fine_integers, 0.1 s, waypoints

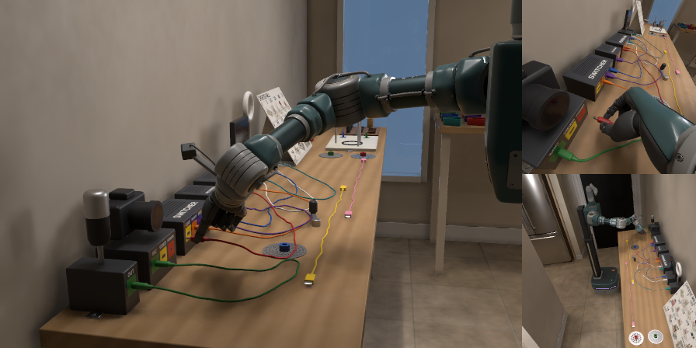R 629 -51 80, 49 9 -87, 17 -99 0, 0, tips 17 35 124, 17 56 126, 7 45 63, -10 43 56, -22 42 50. Base. Camera 134 908 454, 35 -91 -23, -94 -35 -2
62889,-5121,8024,-29818,-2571,-7977,33,1701,3497,12449,1699,5570,12554,662,4491,6261,-1028,4305,5586,-2198,4200,5042,0,0,0

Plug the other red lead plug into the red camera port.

64866,-5321,5588,-29806,-2522,-7964,0,1898,5794,11551,2009,3229,11424,659,4494,6254,-1041,4331,5580,-2137,4153,5070,-58,-45,-3
